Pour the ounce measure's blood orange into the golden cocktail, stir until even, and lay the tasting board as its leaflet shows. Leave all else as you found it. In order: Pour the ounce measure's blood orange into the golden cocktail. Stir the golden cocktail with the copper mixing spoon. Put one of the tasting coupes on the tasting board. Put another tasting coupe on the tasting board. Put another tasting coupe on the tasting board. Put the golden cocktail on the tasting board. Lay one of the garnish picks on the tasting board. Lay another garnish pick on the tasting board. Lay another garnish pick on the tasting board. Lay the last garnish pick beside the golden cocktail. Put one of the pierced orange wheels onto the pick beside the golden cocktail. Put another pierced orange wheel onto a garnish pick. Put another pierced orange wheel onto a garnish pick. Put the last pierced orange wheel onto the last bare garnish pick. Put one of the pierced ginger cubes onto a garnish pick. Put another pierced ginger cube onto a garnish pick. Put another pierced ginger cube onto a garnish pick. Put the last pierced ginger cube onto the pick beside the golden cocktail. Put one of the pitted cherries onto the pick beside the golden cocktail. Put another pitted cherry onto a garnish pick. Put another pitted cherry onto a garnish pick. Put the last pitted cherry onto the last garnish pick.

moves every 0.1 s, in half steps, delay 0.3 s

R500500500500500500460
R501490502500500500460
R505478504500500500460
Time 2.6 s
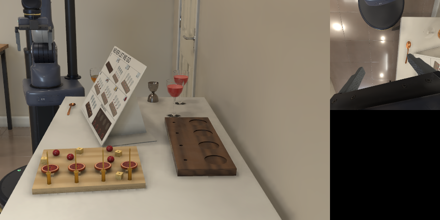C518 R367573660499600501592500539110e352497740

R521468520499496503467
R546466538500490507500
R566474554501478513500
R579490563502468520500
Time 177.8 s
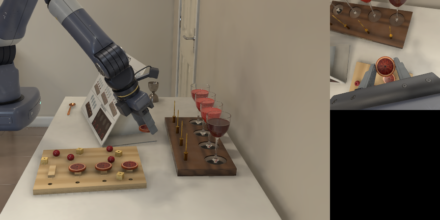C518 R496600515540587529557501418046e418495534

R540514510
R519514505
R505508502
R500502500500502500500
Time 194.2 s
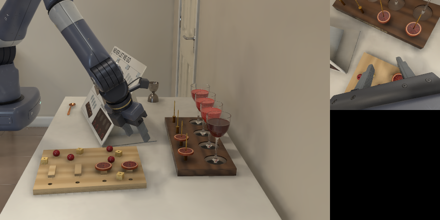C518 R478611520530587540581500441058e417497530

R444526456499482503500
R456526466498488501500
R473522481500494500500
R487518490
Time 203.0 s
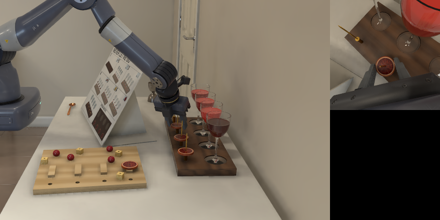C518 R513621578523587544589500455046e440511560

R487468484500482500500
R479466474500470500500
R475472469500458500500
R474478467500448500500
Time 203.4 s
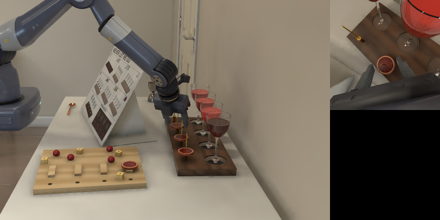C518 R512617576520587546592500461058e439509559

R472486468500444500500
R473490470500444500500
R476492471500444500500
R476492471500444500500
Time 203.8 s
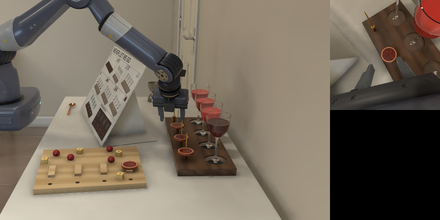C518 R507612569502587549600500496058e439511555

R475494469500444500500
R474494467500442500500
R474496467498442501500
R474498467498444501500
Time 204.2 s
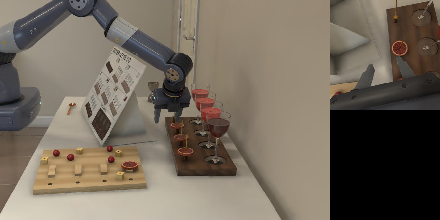C518 R502611563482587546593499537058e442516552

R477496468500444500500
R478498466500444500500
R478498466498444501500
R478498466498444501500
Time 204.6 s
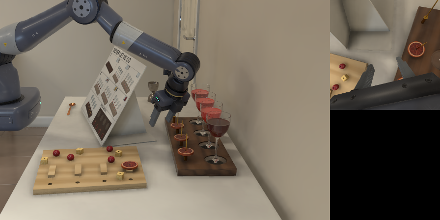C518 R497610555464587534569499573058e444521552

R477498464500442500500
R479500463500442500500
R482500464498444501500
R482500464498444501500
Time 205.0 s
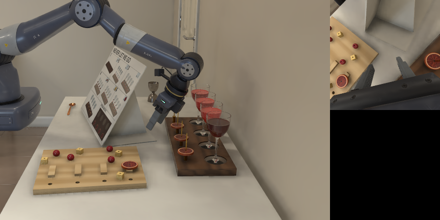C518 R492610548453587516532499595058e445522554

R483500464500444500500
R483500464500442500500
R483502464500442500500
R483500464497444499500
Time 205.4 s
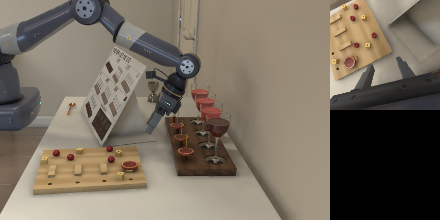C518 R488610540450587496490499600058e444520556

R485500463497444499500
R486502465500444500500
R487504467500444500500
R489504466499444498500
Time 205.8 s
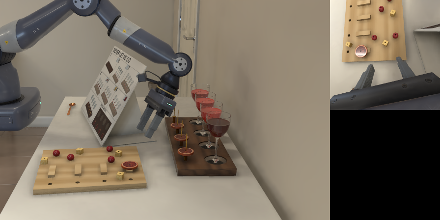C518 R485611532457587475449500586058e441513558

R489502468499444498500
R489504468500444500500
R489504468500444500500
R487506468499444498500
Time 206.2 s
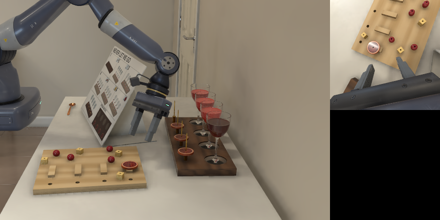C518 R483612524471587460418500558058e437506559

R488506470499444498500
R491506471498444501500
R491508471500448500500
R490510474499454498500
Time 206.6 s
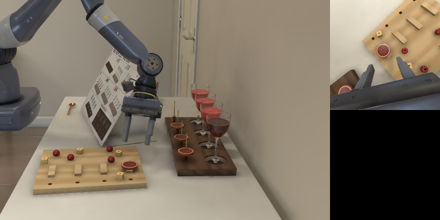C518 R481614518491587451402500518058e432499557

R489512477499464498500
R489514478500472500500
R491518482500482500500
R494516490500492500500
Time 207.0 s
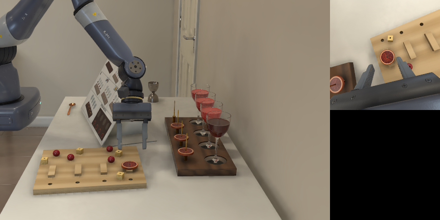C518 R479616512508587451401500484058e428496554

R496510495
R497502499
hold
hold
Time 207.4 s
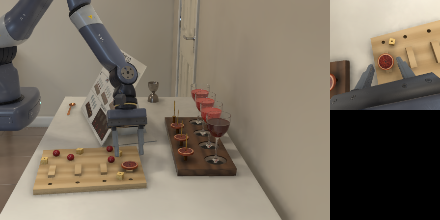C518 R477620510512587452403499475058e428497551

hold
hold
R500504494
R501512487
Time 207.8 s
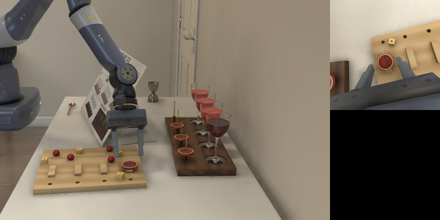C518 R477620510512587452403499476058e428497551

R501522487
R500526489
R500522494
R499516498
